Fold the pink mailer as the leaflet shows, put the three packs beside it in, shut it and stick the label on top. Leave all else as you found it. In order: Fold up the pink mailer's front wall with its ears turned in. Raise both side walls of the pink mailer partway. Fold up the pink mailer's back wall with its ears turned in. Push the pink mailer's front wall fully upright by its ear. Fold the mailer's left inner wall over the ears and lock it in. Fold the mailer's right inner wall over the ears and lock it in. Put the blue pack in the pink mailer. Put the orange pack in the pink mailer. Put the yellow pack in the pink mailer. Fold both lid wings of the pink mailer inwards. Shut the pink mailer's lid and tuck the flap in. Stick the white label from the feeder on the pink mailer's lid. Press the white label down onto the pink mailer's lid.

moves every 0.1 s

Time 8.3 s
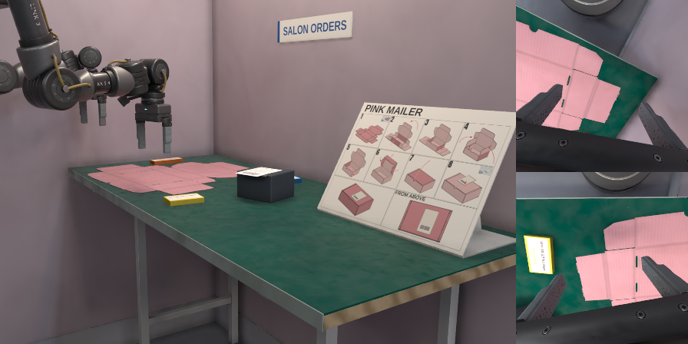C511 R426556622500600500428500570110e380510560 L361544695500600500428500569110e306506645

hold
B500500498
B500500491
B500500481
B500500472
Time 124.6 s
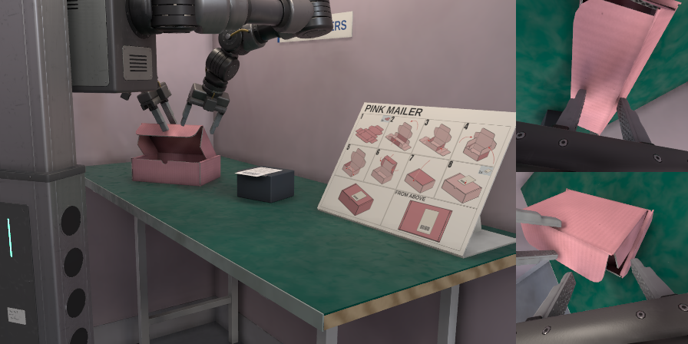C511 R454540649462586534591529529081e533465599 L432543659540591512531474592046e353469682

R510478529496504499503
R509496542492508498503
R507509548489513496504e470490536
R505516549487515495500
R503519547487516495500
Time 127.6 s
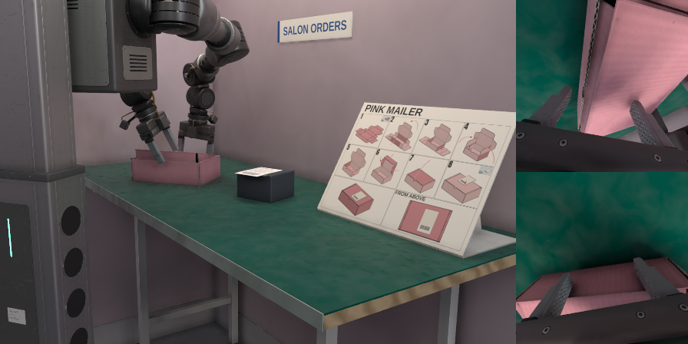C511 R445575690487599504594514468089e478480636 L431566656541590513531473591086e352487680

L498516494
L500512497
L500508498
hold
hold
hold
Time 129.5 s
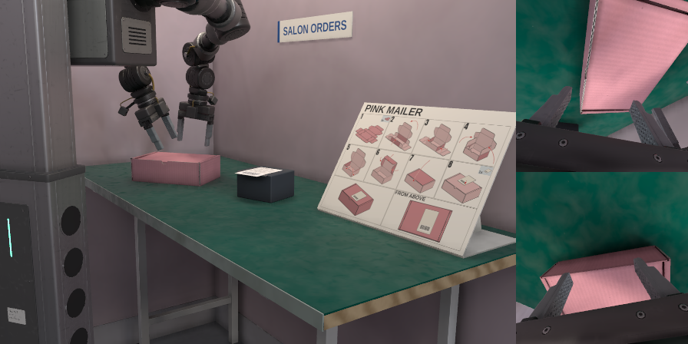C511 R445558690487599504594514468089e479464637 L430554655540591512531474591085e352476679

R500481500e500481500 L500481500e499481500
R500480500e500481500 L500480500e499480500
R500483499e499482500 L500483500e499482499
R500490500e498487500 L500490500e499488499
hold
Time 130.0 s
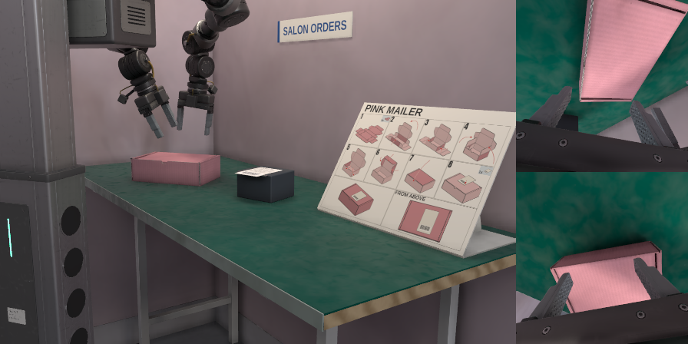C511 R445550690487599504594514468089e478454637 L430546655540591512531474591085e352466679

hold
hold
hold
hold
B496500500
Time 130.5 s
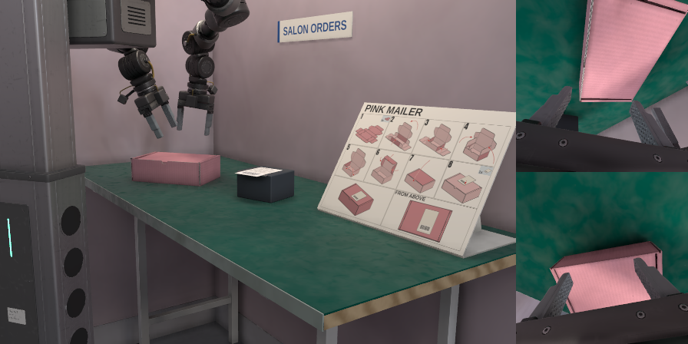C511 R445550690487599504594514468089e478454637 L430546655540591512531474591085e352466679

B485500500
B470500500
B458500500
B454500500
B460500500
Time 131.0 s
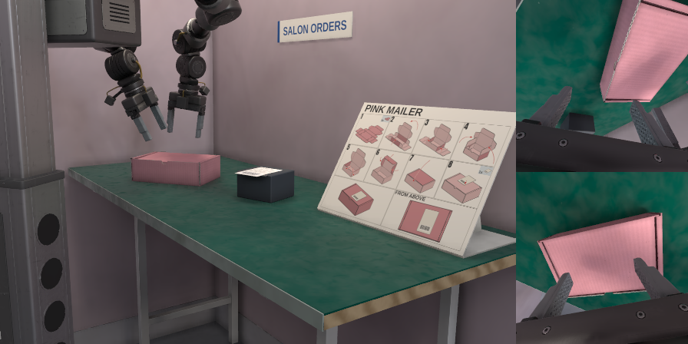C511 R439550672487599505594514468089e473454621 L424546637540591512531474591085e346466663

B472500500
B489500500
hold
hold
hold
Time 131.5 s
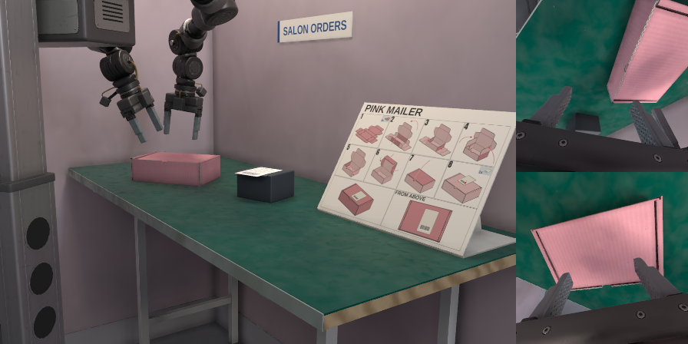C511 R438551669487599504594514468089e471454614 L423547634540591511531475592085e344467656

hold
hold
hold
hold
hold
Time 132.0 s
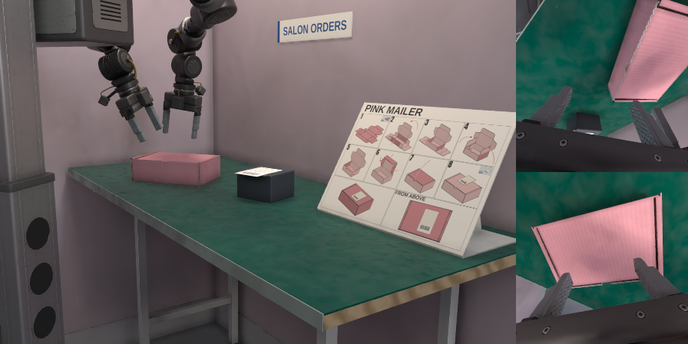C511 R437550668487599504594514468089e470454614 L423546633540591512531474591085e344466656

hold
R509502480504511500500e537511487
R520505463508523500500e568523471
R529506455511529501500e574528460
R531506452512532502500
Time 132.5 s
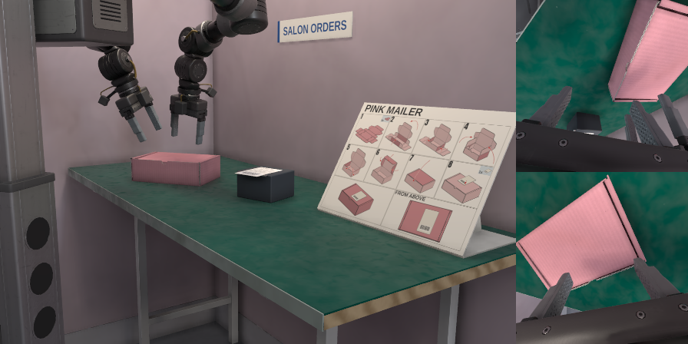C511 R446552653491597520578520440089e492462604 L423546633540591512531474591085e344466656

R531507447512534504497 L499501511500505499500
R530506445513534506500 L495503535500515497500
R529507446514533507500 L493504554500522494486
R529508447514532509485 L494504560500525492500e465494505
R528508450514529510470 L496504556501524492460
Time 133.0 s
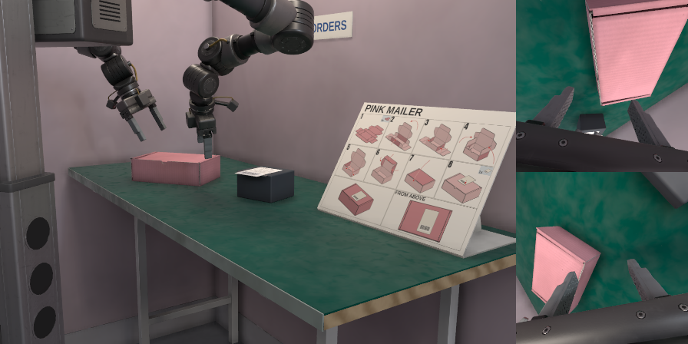C511 R463556624500588548526547415065e520475573 L420548656549587497557470576073e330466659

R522506461511522509500 L498502542502518493460
R517506469509517507500 L498502531502513494470
R513504474508515507500e511521433 L497501528502511495500
R513504474508514507485e505524427 L496502529501511495463
R516504474509513508500e498523428 L497502530501511495500
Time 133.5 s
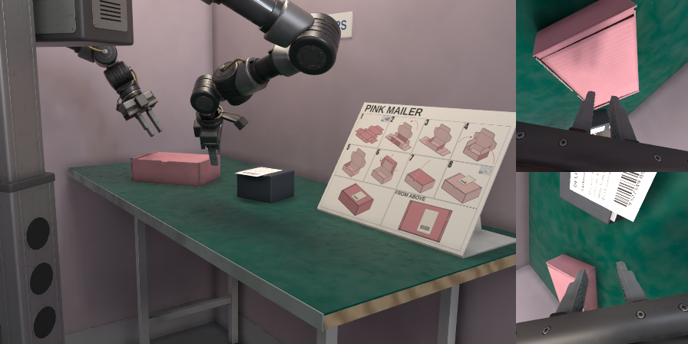C511 R472558607505579561491561421041e529486537 L419549673556582486571462559014e328464659

R518503474509513508500e494518438 L498503529501509496500
R518503475510513508500e493512451 L499502528502508496500
R519505471511514509485 L498502525501508496500
R524506462512515510500 L498501514
R526506458511514509500 L499500505
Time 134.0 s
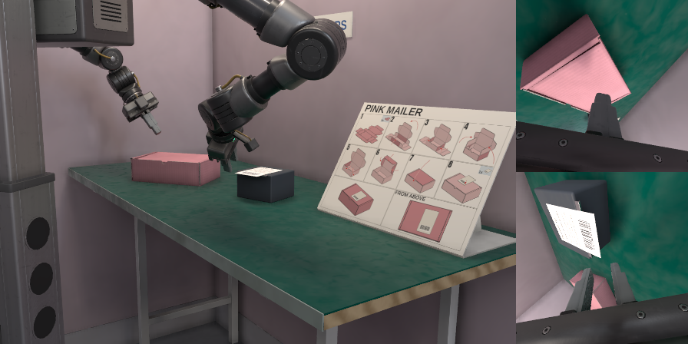C511 R484561589510569572460569440026e527490509 L418550685558579480575457549000e336465658

R515503473507508504500 L500499499501500500500
R504501492503503501500 L500500499
hold
hold
hold
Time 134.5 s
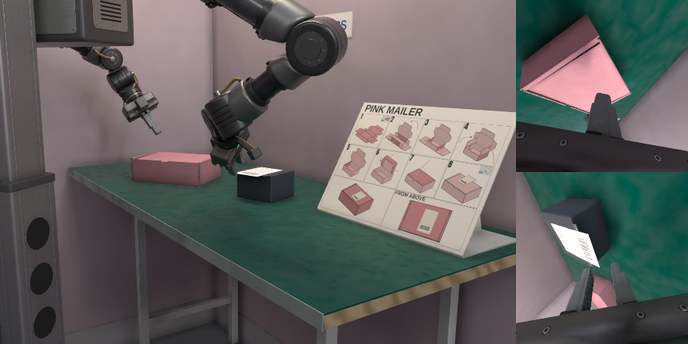C511 R486561585512566575456571445026e526489503 L418551685558579480575456549000e336465658

hold
L500498498
L500498498
hold
hold
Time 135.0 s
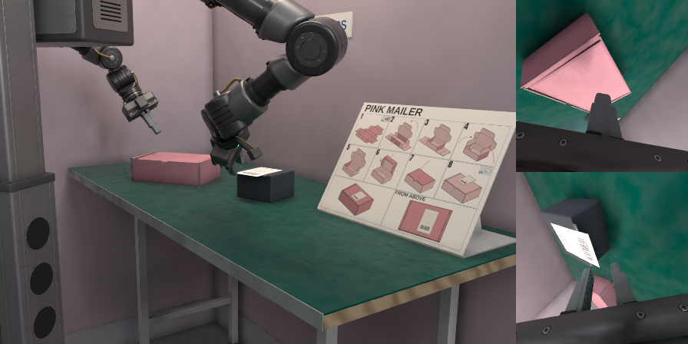C511 R486561585512566575456571445026e526489503 L418550684558579480575456549000e336465658

hold
hold
R508507510500499500500
R517513520
R520512524
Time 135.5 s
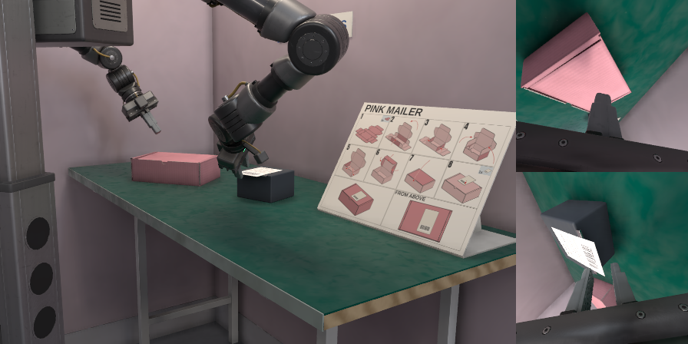C511 R491565591511565575456571445026e528488505 L418550684558579480575456549000e336464658

R517506521499499500486
R510501512
R503497503500500500474
R501494501 L500499500
R503494504
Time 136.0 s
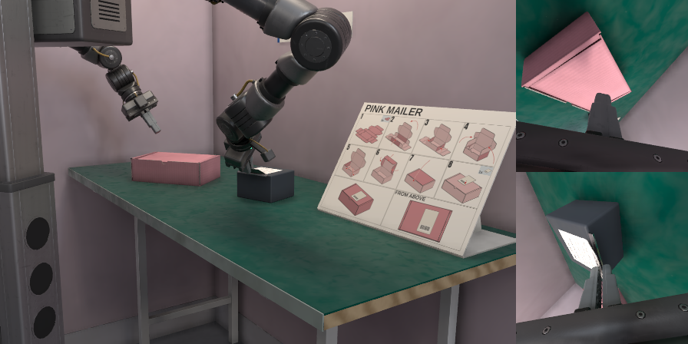C511 R494563595511565575457571445003e529485508 L418549683559579481575456549000e336464658

hold
hold
hold
hold
R503484503
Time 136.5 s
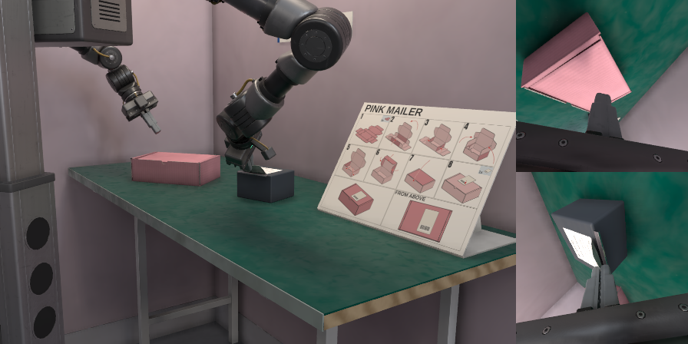C511 R494562595512565575457572445000e529485508 L418550684559579480575456549000e336465658

R504462507
R501450513
R493454518499499501500e512475511
R482468529497497502500
R473484539494495503500
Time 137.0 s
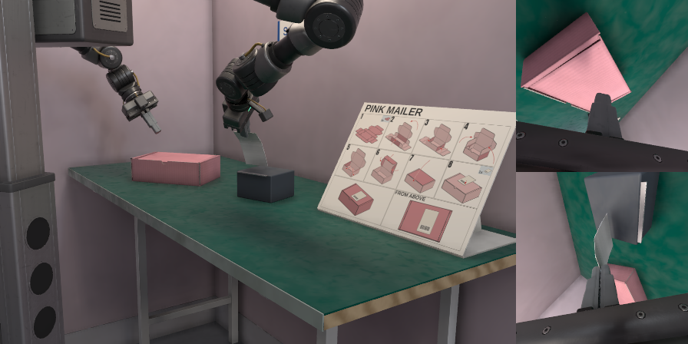C511 R490541606508568573457568441000e535474513 L418550684559579480575456549000e336464658

R470495543492494504500
R471498543492493504500
R470498542492493504500
R469498541491494504500
R469498541491494503500
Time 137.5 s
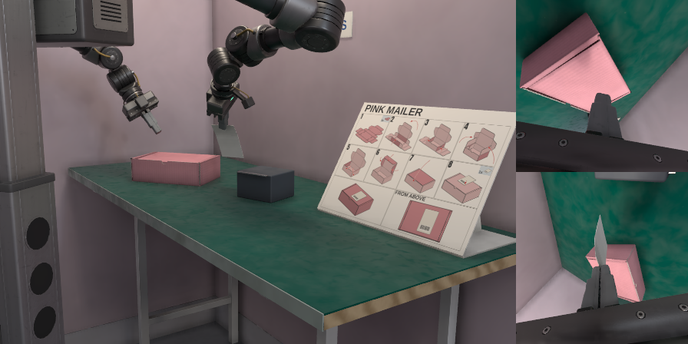C511 R473539630494577563460556427000e532474547 L418550684558579480575456549000e336464658

R470499541492494503500
R470499542492494504500e476492556
R469498542492494504500
R469497542493494504500
R468498542493494504500
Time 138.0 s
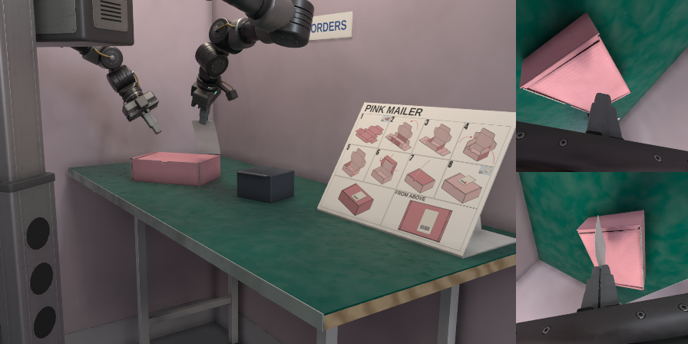C511 R456538654482585550466542416000e519471577 L418550684558579480575456549000e336464658

R469498542493493504500
R470498542494494504500
R471503540496497502500
R474508535
R485506520500500500500
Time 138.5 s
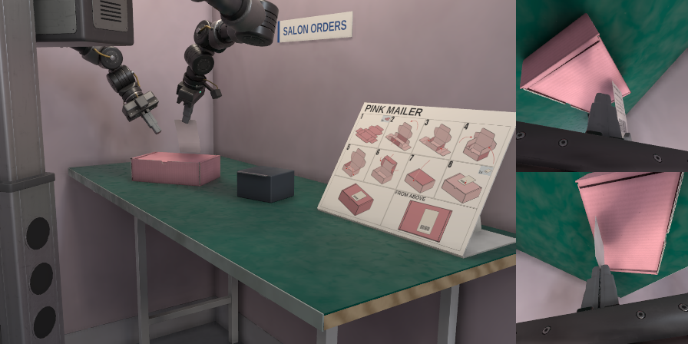C511 R441540674475588541470533411000e498470598 L418550684558579480575456549000e336464658

R496502506501500500500
hold
hold
hold
hold
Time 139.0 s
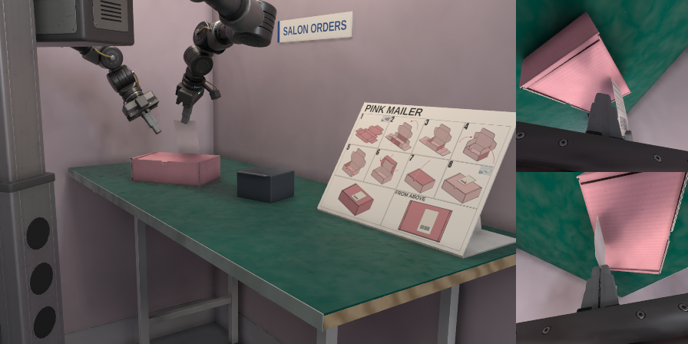C511 R441540675475587542470534411000e497470598 L419550684558579480575456549000e336464658

R499500501
hold
hold
hold
R500506501 L508504497
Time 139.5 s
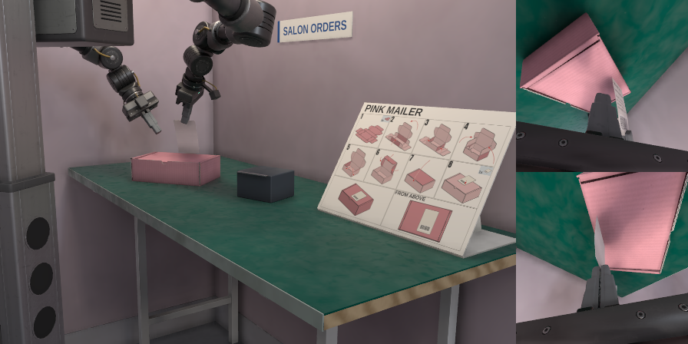C511 R441540675475587542470534411000e497470599 L419550684558579480575456549000e336464658

R499512500 L516508495
R497513492 L520510494
R495512484e505507494 L520510495
R494513480e506508492 L520510494
R493517479e505512491 L520510494
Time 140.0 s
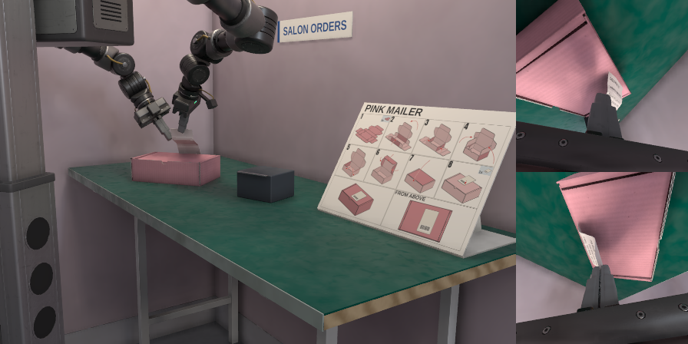C511 R439547669475587542470534411000e498474596 L430555681558579480575456549000e347469655

R494521482 L523512492
R495523486 L526515491
R496522489 L527516492
R498519492 L523516492
R499511495 L516514494
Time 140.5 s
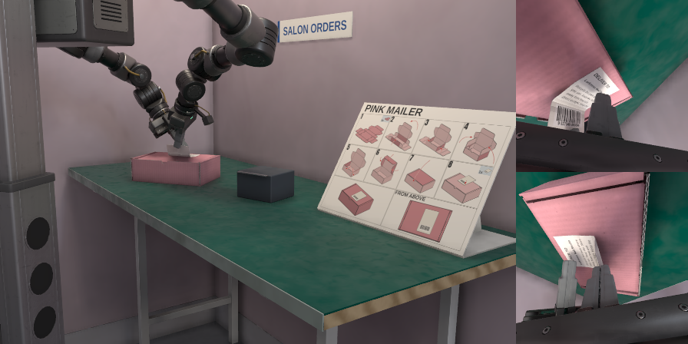C511 R436559662475587542470534411000e498482592 L442563677558579480575457549000e364476646

L510512496
L504507499
R499500500500500500522
hold
hold
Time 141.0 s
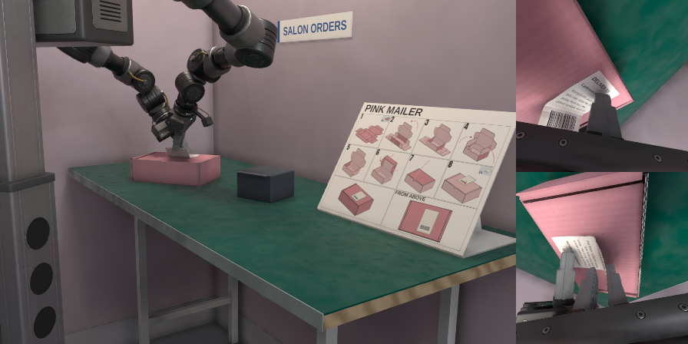C511 R436559662475587542470534411021e498483591 L444566676559579480575456549000e370479641

hold
R500500500499500500522
R499501498498500501500
R498501495496500501524
R497500490494500502500
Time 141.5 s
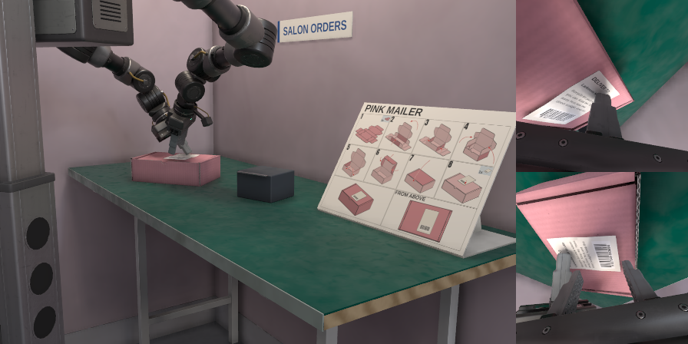C511 R435559660474589538470530410060e498483592 L444566676558579480575456549000e370479641

R497499489493500503500
R498500493495500502500
hold
hold
hold
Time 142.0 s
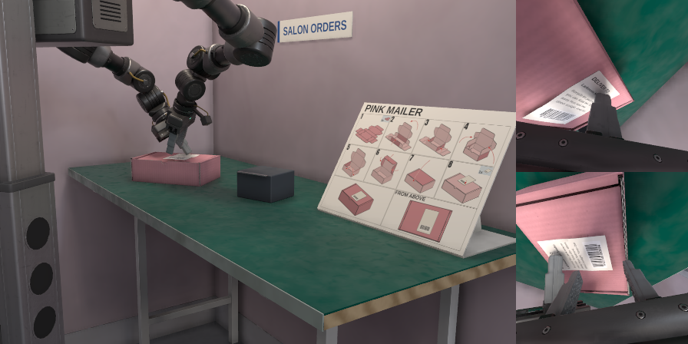C511 R435559658472590533469524408060e497482592 L444566676558579480575456549000e370479641

L488486505e472484523
R500499501499500500507 L474471509500500500514
R500497509494501498500 L459469515
R500496516489501495515 L450478517500501500532
R500503519487501494500 L447483519
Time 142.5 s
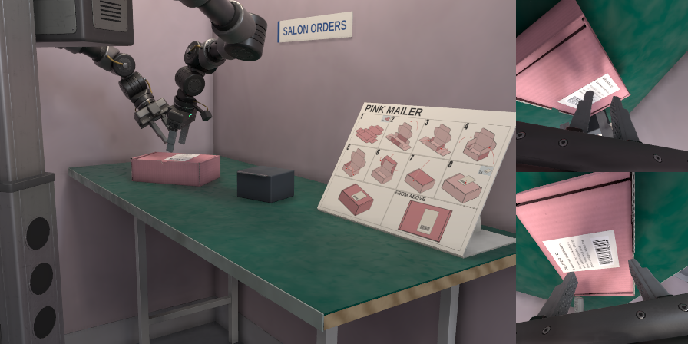C511 R435558663476594524469515406075e491479598 L426555683558579481576456549032e348469655

R499511519487501495507 L449484518500500500524
R499513516488501495500 L455486515
R499513512489501495500 L462488512
R499512511492502496500 L468489511
R500511508496501498500 L481494506
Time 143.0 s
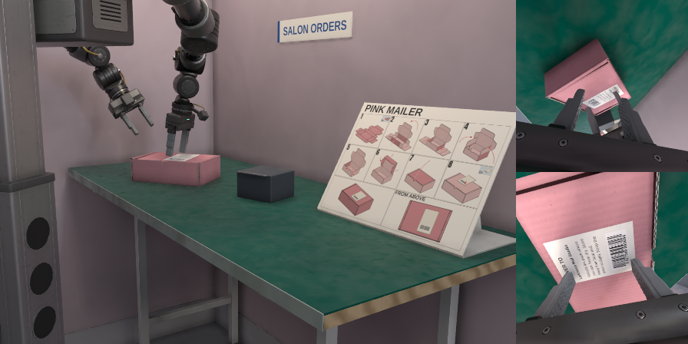C511 R434565670483598505468499405082e461473611 L404548690558579481575456549050e327462659

R501513503500500499500
R502512499504500498500 L501500500
R503505498506501498500
R503497499504501499500
R506492498501500499478
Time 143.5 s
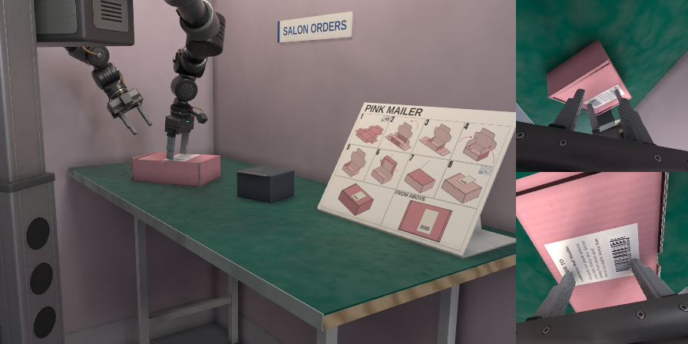C511 R434566670485598511467506406082e464476610 L404548690558579481576457549050e326462660

R518492494
R528498490500500500500
R522507492 L501499498500500500500
R509512497499500501500
R501510500496500501500
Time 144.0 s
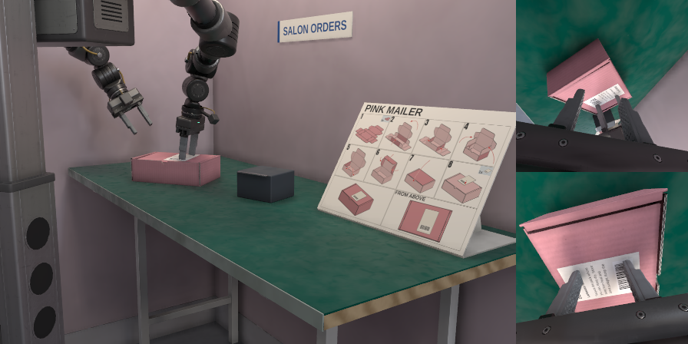C511 R443567667484598510468504405060e473476607 L405548690558579481576456549050e326462660

R499504501494500502500
R499497501496500501500
R495492502498500501475 L501501502
R482493507
R472497509
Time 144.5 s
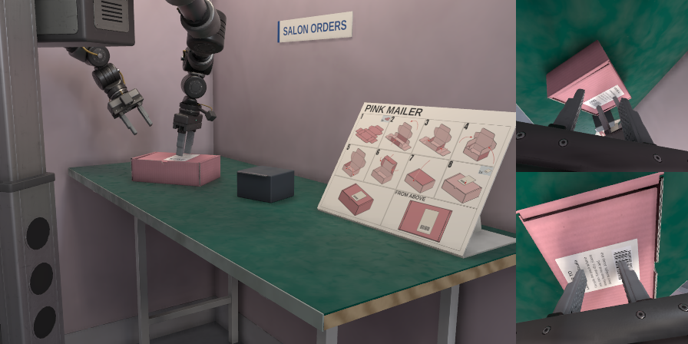C511 R438565669482598505467499405040e465474611 L405548690558579480576457549050e326462660

R477506506
R492512502501500499500
R499512499503500498500
R501504499506500498500
R502497500505500500500
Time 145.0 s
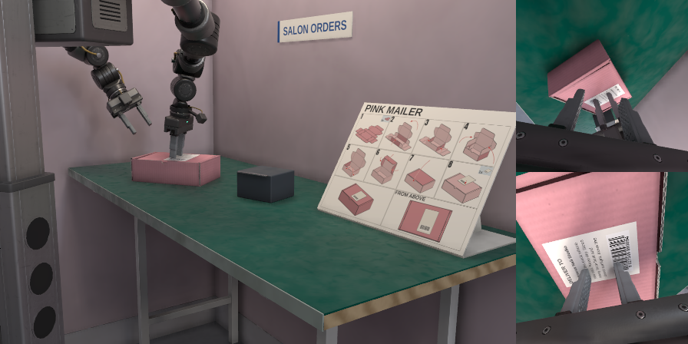C511 R434567670486598511467505406034e461476611 L404548690558579481576456549050e326462659

R506492499502500500475
R517491494
R527497489
R521507492
R508513497499500501500
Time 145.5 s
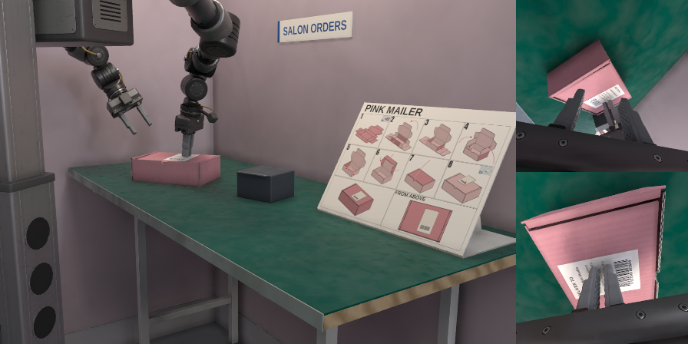C511 R443567667485598511467506406008e474476607 L404548690558579481576456549050e326462660

R501510500495500501500
R499503501493500502500
R499497501
R499492501
R502492500
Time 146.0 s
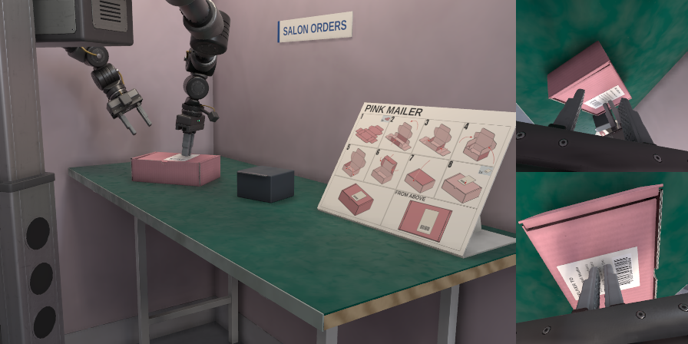C511 R443565668483598505467499406008e468475610 L404548691558579480576456549050e326462660

hold
hold
hold
hold
hold
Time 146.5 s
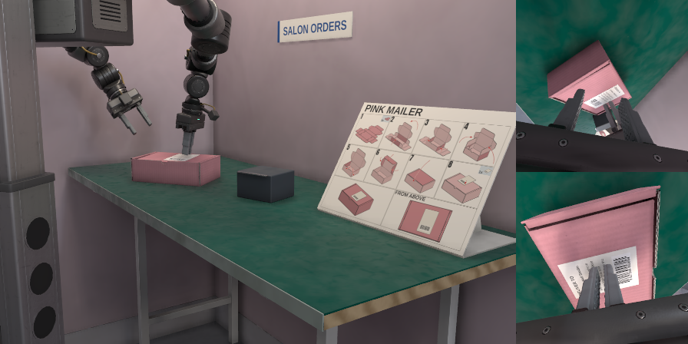C511 R443565668483598505467499406008e469474610 L404548690558579480576456549050e326462660

L501500500
L500500501
hold
L500501500
hold
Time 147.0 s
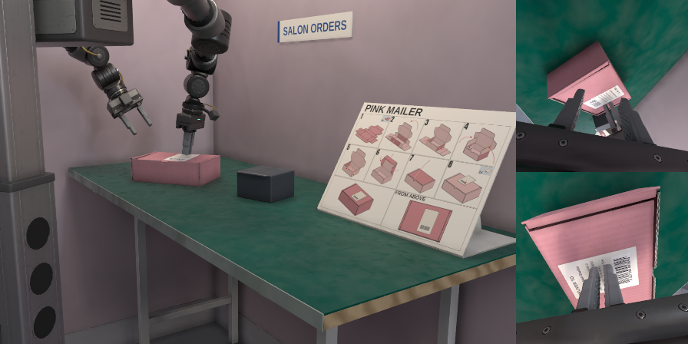C511 R443565667483598505467499406008e469474610 L404548691558579480576456549050e327462659

R500499500500500500517
R502486497
R504465492500500500535
R510455484
R516457475500500500526e548478488
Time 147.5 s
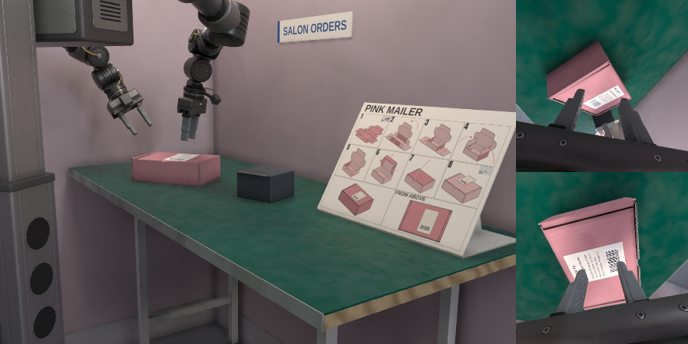C511 R445550663483598505467500406050e480470607 L404548691558579480576456549050e327462659

R520461468e550471485
R521464465e547465483
R515474472e533472487
R506488486
hold
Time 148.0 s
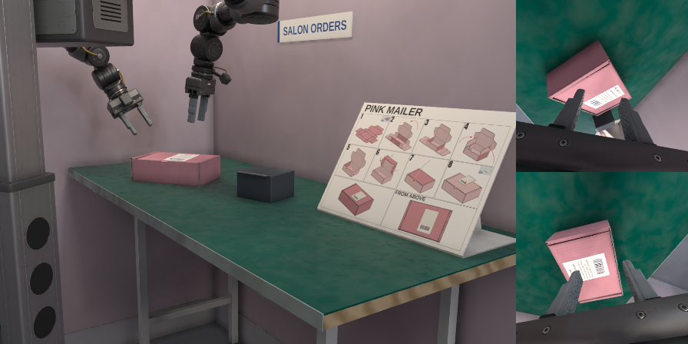C511 R453537650483598506467500406059e500457600 L404548690558579480576456549050e327462659

R500500501
hold
hold
L500499499
R501500498
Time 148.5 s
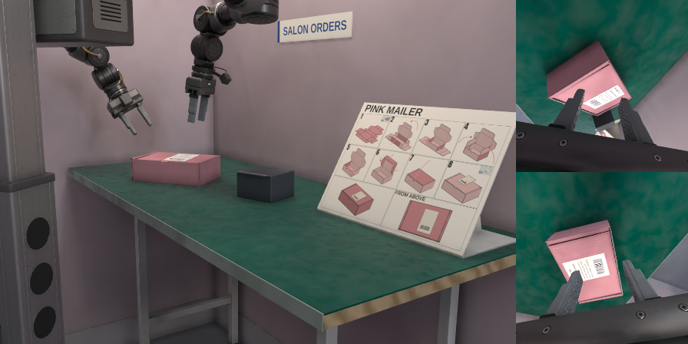C511 R453537650483598505467499406059e500456600 L404548691558579480576456549050e327462659

hold
hold
hold
hold
hold
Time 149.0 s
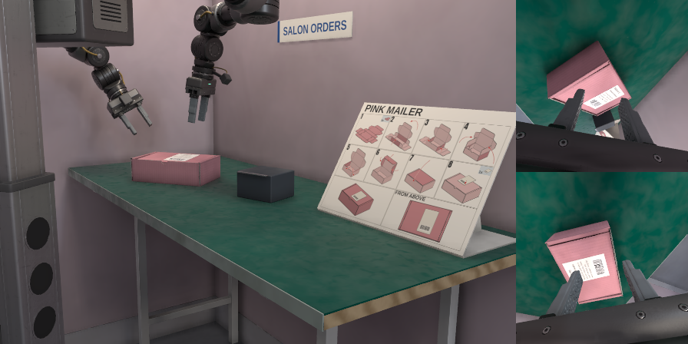C511 R453537650483598505467499406059e500457600 L404548691558579480576456549050e327462660

hold
hold
hold
hold
hold
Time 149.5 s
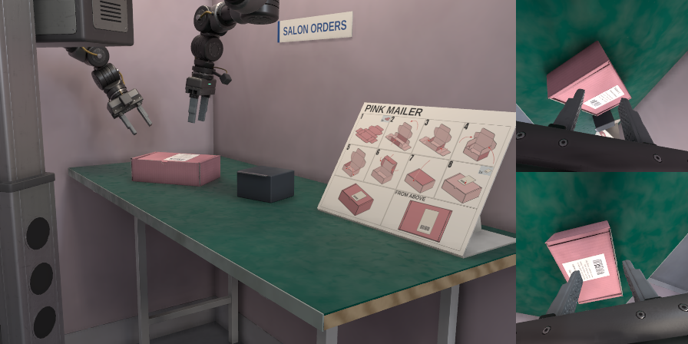C511 R453537650483598505467499406059e500457600 L404548691558579480576456549050e327462660

done
